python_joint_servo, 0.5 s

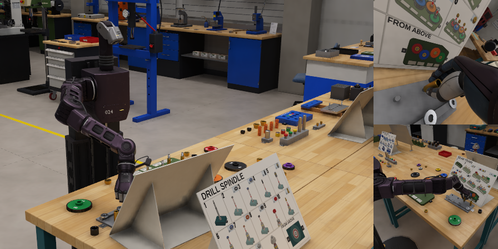R joints 91 30 -117 71 -121 59 -89, 643 -215 908, 0 0 -100, 84 -55 0, 9, tips 13 28 104, 20 50 105, 5 50 105, -8 33 49, -18 34 44. Torso joints 691. Base. Camera 2007 -935 1671, -78 55 -29, 57 82 2
arm.servo_j([1.586, 0.532, -2.048, 1.241, -2.120, 1.031, -1.545])
arm.gripper.move(0.009)
arm.move_thumb(0.013, 0.028, 0.104)
arm.move_index(0.020, 0.050, 0.105)
arm.move_middle(0.005, 0.050, 0.105)
arm.move_ring(-0.008, 0.033, 0.049)
arm.move_little(-0.018, 0.034, 0.044)
torso.move(0.691)
base.move(0.000, 0.000, 0.000)

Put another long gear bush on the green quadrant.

arm.servo_j([1.695, 0.595, -2.028, 1.383, -2.081, 1.068, -1.639])
arm.gripper.move(0.000)
arm.move_thumb(0.013, 0.039, 0.101)
arm.move_index(0.019, 0.047, 0.104)
arm.move_middle(0.005, 0.045, 0.103)
arm.move_ring(-0.008, 0.034, 0.048)
arm.move_little(-0.018, 0.035, 0.043)
